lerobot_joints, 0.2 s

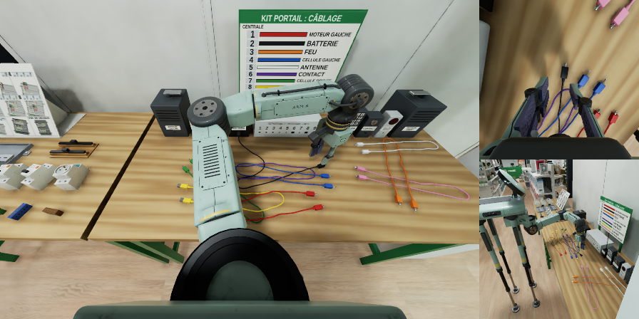R joints -18 97 79 106 -98 -94 -21, 621 -298 64, 3 -8 -100, -93 -37 0, 38. Torso joints 585. Base. Head 0 50. Camera 233 0 510, 64 0 -77, 0 -100 0
{"j1.pos": -17.8, "j2.pos": 96.8, "j3.pos": 79.5, "j4.pos": 106.0, "j5.pos": -98.0, "j6.pos": -93.8, "j7.pos": -21.3, "grip.pos": 32, "t1.pos": 585.3, "forward.pos": 0.0, "left.pos": 0.0, "turn_left.pos": 0.0, "pan.pos": 0.1, "tilt.pos": 50.3}

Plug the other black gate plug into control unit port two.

{"j1.pos": -16.7, "j2.pos": 96.3, "j3.pos": 80.2, "j4.pos": 106.2, "j5.pos": -97.2, "j6.pos": -92.6, "j7.pos": -16.9, "grip.pos": 32, "t1.pos": 585.6, "forward.pos": 0.0, "left.pos": 0.0, "turn_left.pos": 0.0, "pan.pos": 0.0, "tilt.pos": 50.3}
